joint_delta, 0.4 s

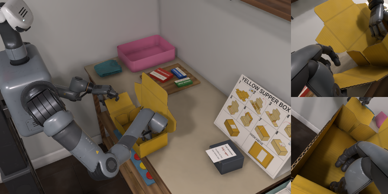R joints 19 29 -36 92 63 -68 -56, 487 -85 19, -1 -2 -100, 3 100 -2, 34, tips 17 22 123, 26 72 125, 6 72 125, -15 73 121. L joints -25 46 -22 106 -41 10 68, 437 217 87, 44 -27 -86, -73 46 -51, 29, tips 17 -15 108, 27 -78 110, 6 -44 75, -13 -40 67. Torso joints 767. Base. Camera 38 -1065 1123, 34 72 -61, 88 -46 -6

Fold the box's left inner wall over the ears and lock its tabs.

R502496491486489505499504t500500500i501508501m500500500r500500500 L585636404595514411589499t500500500i500500500m500500500r500500500 B500500500
